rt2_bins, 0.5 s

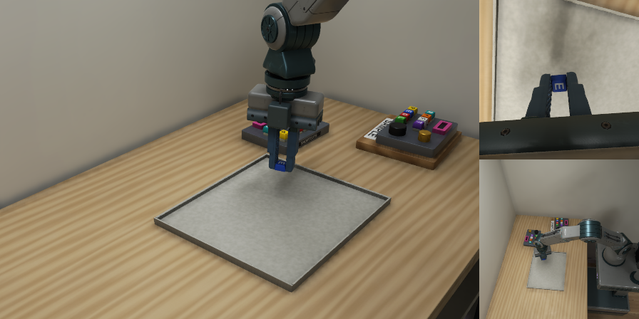R 551 52 876, 0 0 -100, -95 -31 0, 17. Base. Camera 81 780 1318, 54 -71 -45, -79 -62 2

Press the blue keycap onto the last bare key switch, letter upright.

0 136 113 134 128 128 197 229 128 128 128
